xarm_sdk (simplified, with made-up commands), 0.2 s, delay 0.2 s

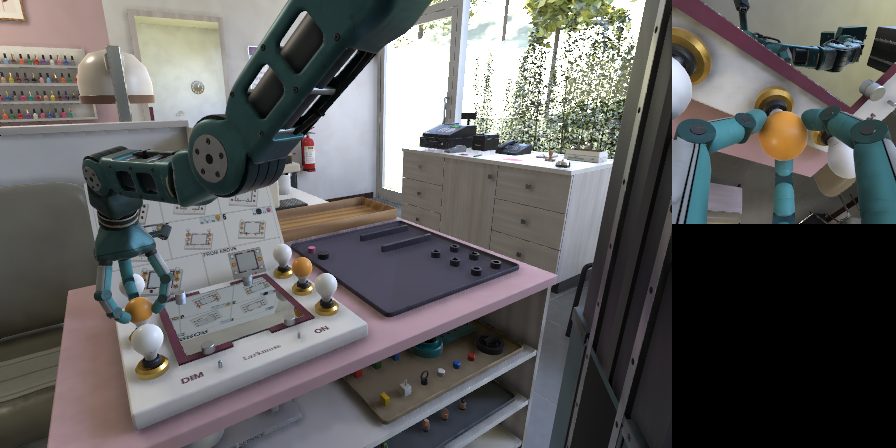R 586 -98 91, -21 14 -97, -81 52 26, 38, tips 0 -27 152, 23 13 152, -25 14 152. Base. Camera 64 347 427, 32 -90 -30, -95 -32 -2
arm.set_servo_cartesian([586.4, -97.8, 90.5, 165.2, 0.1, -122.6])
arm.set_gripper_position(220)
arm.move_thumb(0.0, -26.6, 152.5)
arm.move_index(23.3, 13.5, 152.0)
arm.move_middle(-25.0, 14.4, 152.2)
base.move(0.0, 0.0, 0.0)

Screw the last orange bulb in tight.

arm.set_servo_cartesian([584.5, -98.0, 91.5, 165.0, -0.2, -173.0])
arm.set_gripper_position(135)
arm.move_thumb(0.0, -14.6, 148.4)
arm.move_index(11.2, 6.4, 146.9)
arm.move_middle(-11.0, 6.4, 147.2)
base.move(-0.2, 0.0, 0.0)
